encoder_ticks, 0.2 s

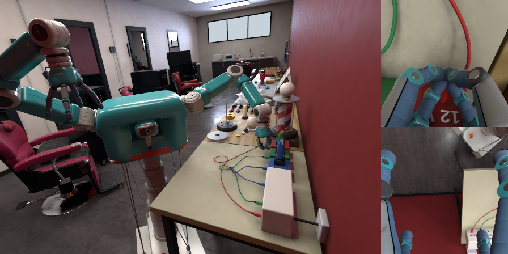R joints 125 63 -70 91 129 -115 -24, 362 -208 439, 0 0 -100, 0 100 0, 126, tips 0 -73 123, 72 0 123, 0 72 123, -72 0 123. L joints 75 125 -108 118 93 -53 16, 222 604 37, 3 7 -100, -98 -21 -4, 0, tips 0 7 122, 7 0 122, 0 -5 121, -12 0 121. Torso joints 399. Base. Camera 1017 -28 574, -90 25 -37, 30 95 -9
3465,2768,1257,3087,3521,739,1780,126,0,-73,123,72,0,123,0,72,123,-72,0,123,2898,3476,814,3385,3110,1446,2228,0,0,7,122,7,0,122,0,-5,121,-12,0,121,399,0,0,2048

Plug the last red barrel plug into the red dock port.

3465,2760,1255,3080,3518,739,1779,126,0,-73,123,72,0,123,0,72,123,-72,0,123,2899,3467,815,3364,3108,1457,2218,0,0,-2,117,-7,0,114,0,7,114,0,0,115,399,0,0,2048
